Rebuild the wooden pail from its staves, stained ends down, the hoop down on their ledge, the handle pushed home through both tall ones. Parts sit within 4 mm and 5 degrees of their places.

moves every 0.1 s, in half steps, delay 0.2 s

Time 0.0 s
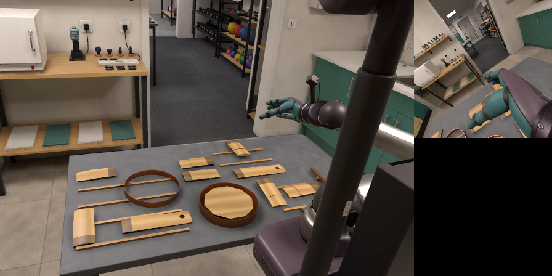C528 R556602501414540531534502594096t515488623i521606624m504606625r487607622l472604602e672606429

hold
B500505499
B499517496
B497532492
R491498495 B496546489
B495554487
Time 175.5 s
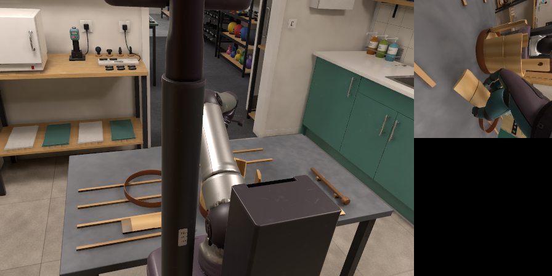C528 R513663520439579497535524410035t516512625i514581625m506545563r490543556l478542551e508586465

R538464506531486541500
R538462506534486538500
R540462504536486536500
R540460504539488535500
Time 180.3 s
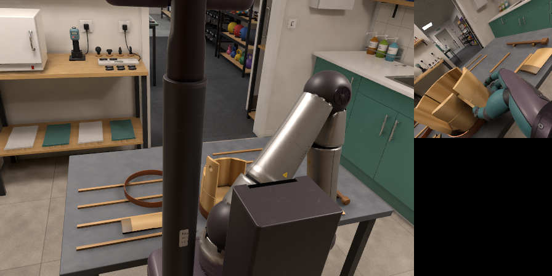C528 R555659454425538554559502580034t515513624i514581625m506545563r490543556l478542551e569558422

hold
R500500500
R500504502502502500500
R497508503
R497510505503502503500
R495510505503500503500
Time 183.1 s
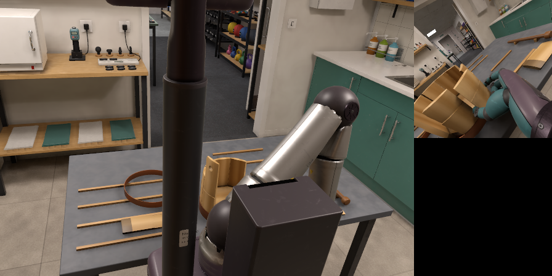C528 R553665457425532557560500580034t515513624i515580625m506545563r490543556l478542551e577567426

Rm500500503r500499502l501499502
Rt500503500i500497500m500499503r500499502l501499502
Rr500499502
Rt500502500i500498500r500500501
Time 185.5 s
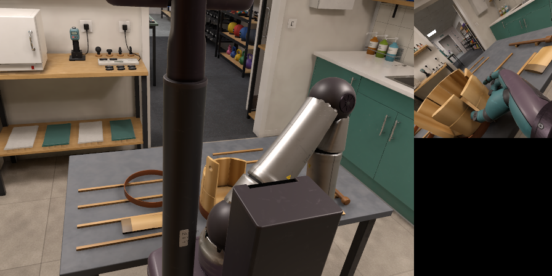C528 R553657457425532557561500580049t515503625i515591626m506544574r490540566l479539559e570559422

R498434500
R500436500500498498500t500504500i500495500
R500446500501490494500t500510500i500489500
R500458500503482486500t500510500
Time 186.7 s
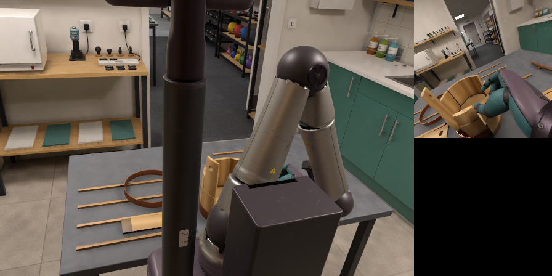C528 R553640457420552531526484595019t515522624i515567625m506544574r490540565l479539559e549543411

R499494506504458470500m500500498r500500498l500500499
R497496505506458470500t500502500i500502500m500500501r500500501l500500501
R497498505506460470500
R495500503506460469500m500500502
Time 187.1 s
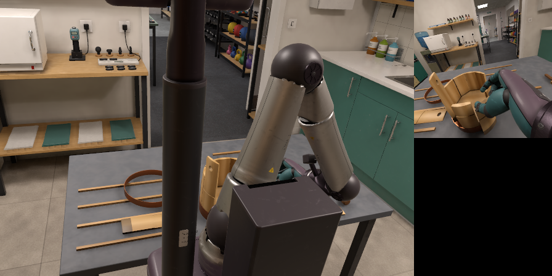C528 R553640457425565514500479598014t515525624i515565625m506543572r490540564l479539558e546543411

R497500503504460468500
R495500503504460468500
R495500503504460470500
R495500503504460470500
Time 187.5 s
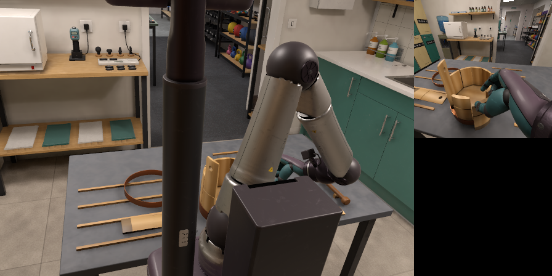C528 R553641457436577500474479594015t515525624i515568625m506543574r490540566l479539560e544542411

R495500503506460470500
R495500503506460470500
R494500500506460469500
R496500501504460468500
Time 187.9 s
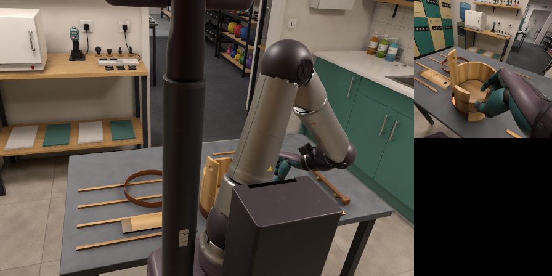C528 R553641457450586490453482586015t515525624i515568625m506543574r490540566l479539560e541541410

R494500500504460468500
R494502500504460470500
R494510500503462472500
R496520501505466474500
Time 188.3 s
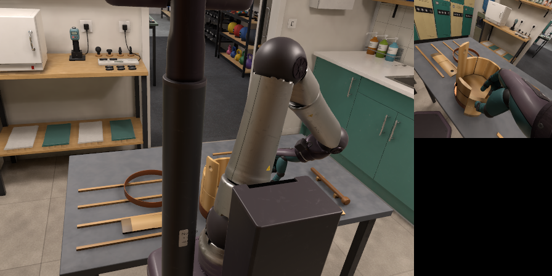C528 R553642457472594482430492571015t515525624i515568625m506543574r490540566l479539560e537540408

R498536500503476482500
R498544500
R499536498
hold
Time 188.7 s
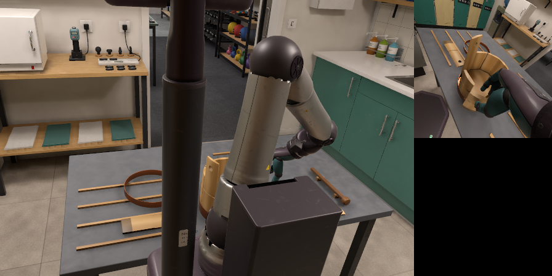C528 R553647457485597480419500559015t515525624i515568625m506543574r490540566l479539560e536540410

hold
R500502498
hold
hold
Rt500505500i500495500
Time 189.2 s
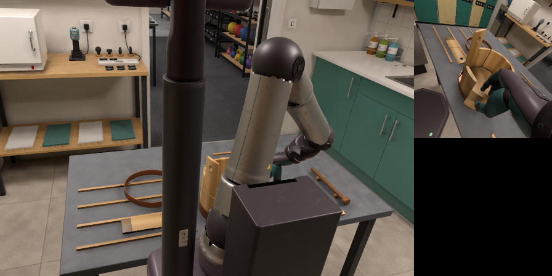C528 R553649457486597480419500558015t515525624i515568625m506543574r490540566l479539560e537540411

hold
Rt500505500i500495500
Rt500504500i500495500
Rt500504500i501495500
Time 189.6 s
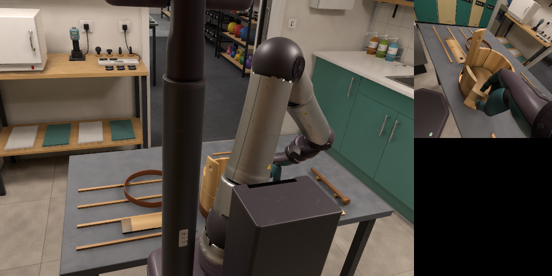C528 R553649457486597480419500558008t515530624i515564626m506543574r490540566l479539560e537540411

Rt500504500i501495500
Rt500504500i501494500
Rt500502500i500496500
Rt500504498i500496498m500500499r500500499l500500499
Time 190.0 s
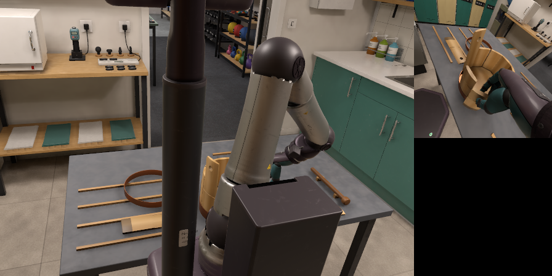C528 R553649457486597480419500558002t515534625i516559626m506543574r490540566l479539560e537540411

Rt500507497i500494497m500500497r500500497l501500497
hold
Rt501508498i501493498m500500497r500500497
Rm500500497r500500497l500500497
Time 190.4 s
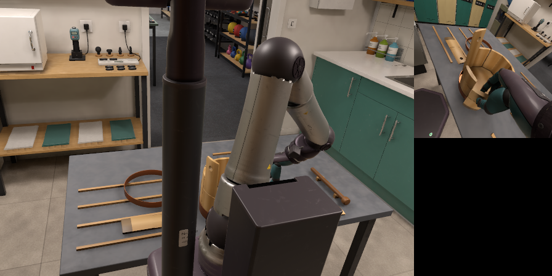C528 R553649457486597480419500558001t515534624i516558625m506544572r490540564l479539557e537540411

Rt501507499m500500497
Ri501492498m500500497r500500497
Rm500500497r500501498l500501498
R500496500
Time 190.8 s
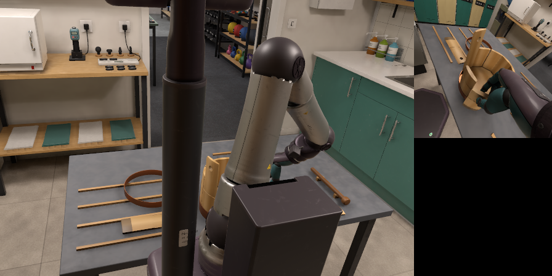C528 R553649457486597480419500558001t515535624i516558626m507544568r490540561l479539555e537540411

R500484498502502500500
R500470498502504500500i501493498m500500498r499501499l500501499
R501460496
R499454496502506500500
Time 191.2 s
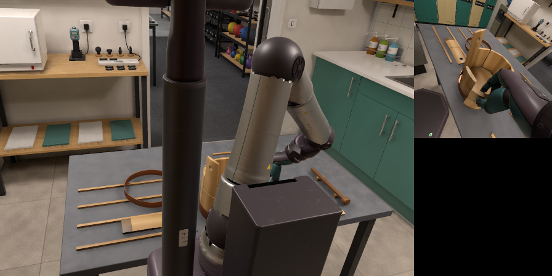C528 R553648458485597481419500559001t515534625i516557626m507544566r490541559l479540553e536540410

R499454498
R496456499502506500500
R490468508
R482482514
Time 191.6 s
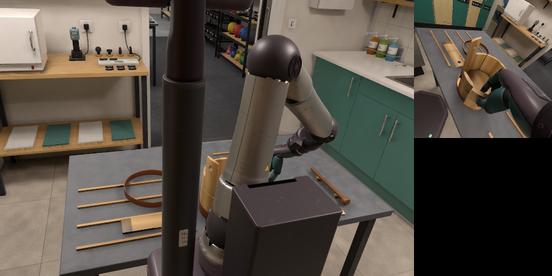C528 R553641457485597482421499561001t515534625i516557626m507544565r490542558l478541553e534539406

R482494512
R488498507
hold
hold
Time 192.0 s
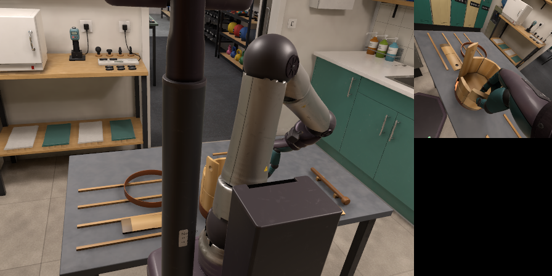C528 R550638459485597483422499562001t515534625i516558626m507544565r490542558l478541553e532538403

hold
R503504497501502504500
R505508497502502507500
R502510499502502507500
R498508501
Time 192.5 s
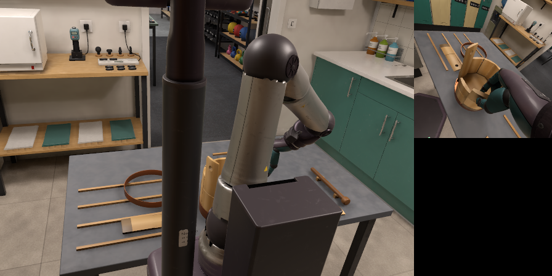C528 R550638459484597483422498562001t515534625i516558626m507544565r490542558l478541553e532538404

R495508503
R493508502
hold
hold
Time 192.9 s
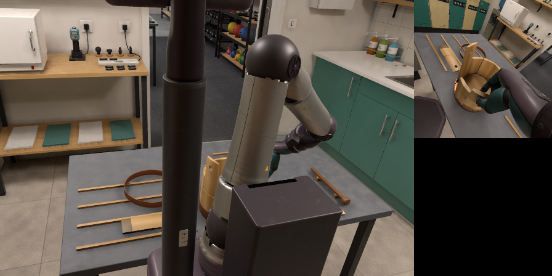C528 R550640460481597484422495563001t515534625i516558626m507544565r490542558l478541553e533538405

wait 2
R498500500
R498500501
R495502503
R498506501
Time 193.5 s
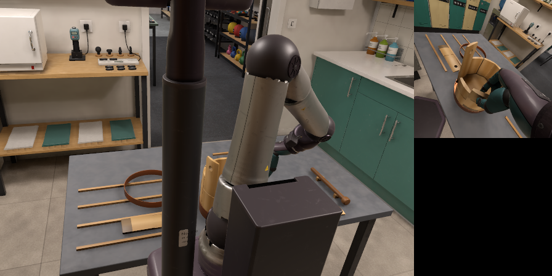C528 R549641460481597484422495563001t515534625i516558626m507544565r490542558l478541553e533538405

R498510500
R500514498
R500514498
R500514498
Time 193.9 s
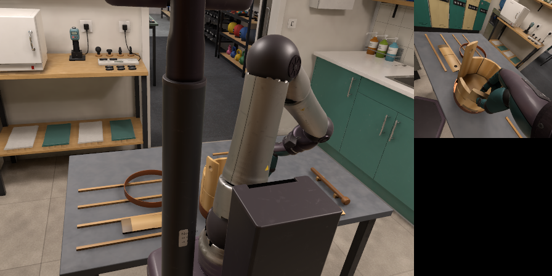C528 R549642460481597484422495563001t515534625i516558626m507544565r490542558l478541553e534539406

R500514500
R500514500
R498512500
R498512500
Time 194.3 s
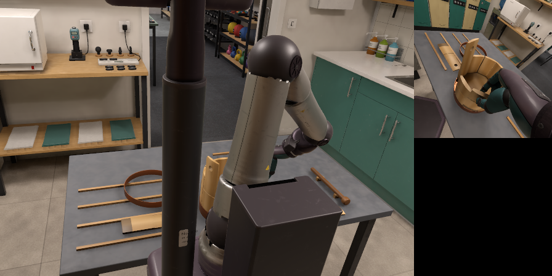C528 R549645460481597484422495563001t515534625i516558626m507544565r490542558l478541553e535539408

R498512500
R498512500
R500512500
R500512500
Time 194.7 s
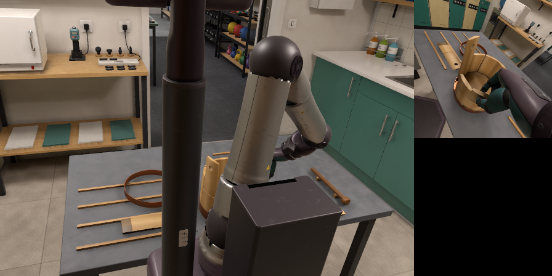C528 R548647460481597484422495563001t515534625i516558626m507544565r490542558l478541553e535540409

R500510500
R498506500
hold
hold
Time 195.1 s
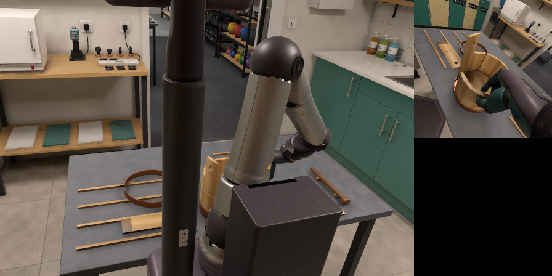C528 R548649461481597484422495563001t515534625i516558626m507544565r490542558l478541553e536540410

hold
Rt501504499i501496499
Rt500501500i500500501
Rt500498500i500502500
Rt500495500i499504499
Rt500490500i499510499m500500502r500500502l500500502
Ri499509499m500498504r500499504l500499504
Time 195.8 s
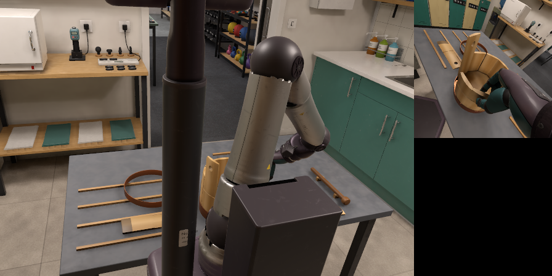C528 R548649461481597484422495563004t515532625i516559626m507544565r490542558l478541553e536540410

Rt500496500i500505500m500500507r500499505
Rr500499504l500500503
Rt500501500r500499503l501500502
Rt500501500m500500502r500500502
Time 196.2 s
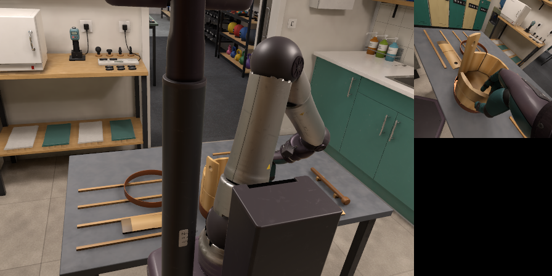C528 R548649461481597484422495563015t515525625i515568626m507543571r490541563l478540557e536540410

Rm499500502r500500502l500500501
Rl500500501
hold
Rm500500501
Rl501499501
hold
R500496500
R500478498
R500456498
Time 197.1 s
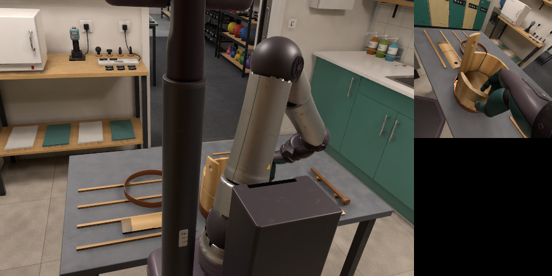C528 R548649461481597484422495563015t515526625i515568626m506543574r490540566l479539560e536540410

R500434498
R500424498
R500428498
R500442498
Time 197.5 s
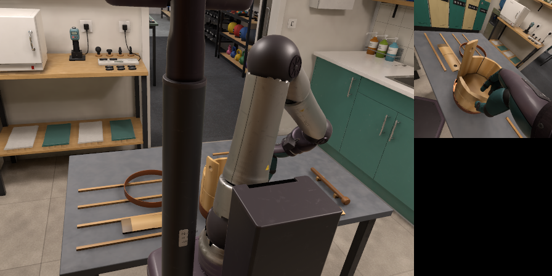C528 R548640461481597484422495563015t515526625i515568626m506543574r490540566l479539560e533538405

R500464498
hold
hold
hold
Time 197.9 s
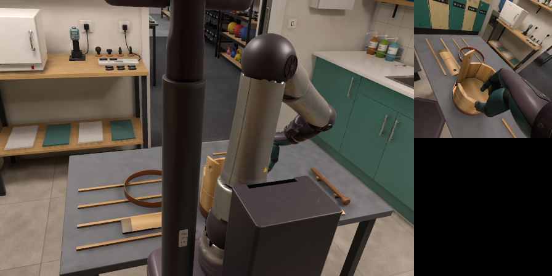C528 R548633461481597484422495563015t515526625i515568626m506543574r490540566l479539560e531537401

hold
B497498500
B490493500
B480486500
B469478500
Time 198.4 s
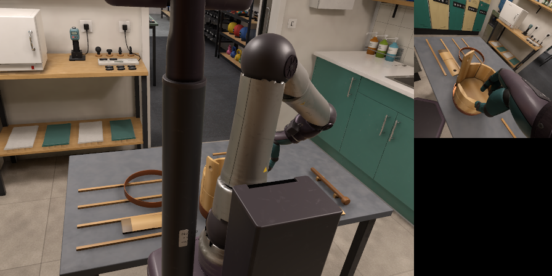C528 R549632460481597484422496563015t515526625i515568626m506543574r490540566l479539560e532537400

B460471499
B453467499
B449464500
B448463500
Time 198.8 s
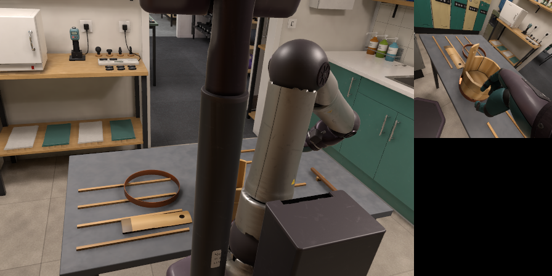C528 R566632447481597484422495563015t515526625i515568626m506543574r490540566l479539560e548537388

B450464499
B453467499
B459471500
B466476500
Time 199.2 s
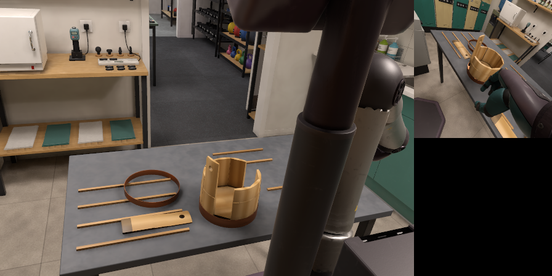C528 R588632431481597484423495563015t515526625i515568626m506543574r490540566l479539560e569537372

B476483500
B486490500
hold
hold
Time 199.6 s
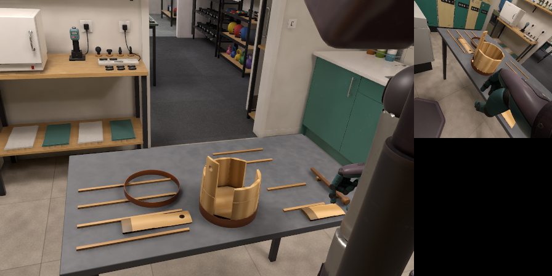C528 R599632423481597484423495563015t515526625i515568626m506543574r490540566l479539560e580537364

hold
hold
hold
R509514521497508503500t500496500i499504500
